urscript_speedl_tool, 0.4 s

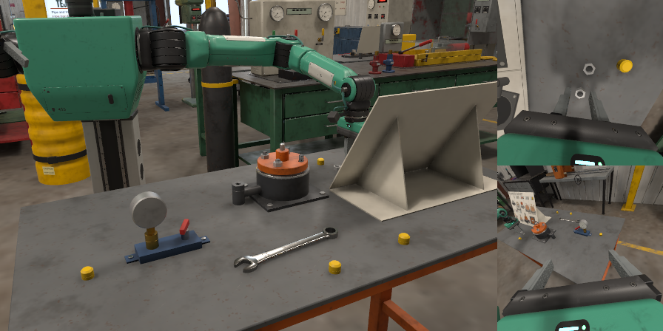R -542 90 902, 75 53 -40, -50 4 -87, 110. L 296 405 1127, 0 100 -1, -42 1 91, 36. Base. Camera 426, -1 35 94, 100 2 0

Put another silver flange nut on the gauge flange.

speedl(in_tool([0.000, 0.000, 0.000, 0.00, 0.00, 0.00]), a=5) # right
rq_move(0) # right
speedl(in_tool([-0.001, 0.000, 0.013, 0.00, 0.00, 0.00]), a=5) # left
rq_move(171) # left
set_base([0.000, 0.000, 0.000])
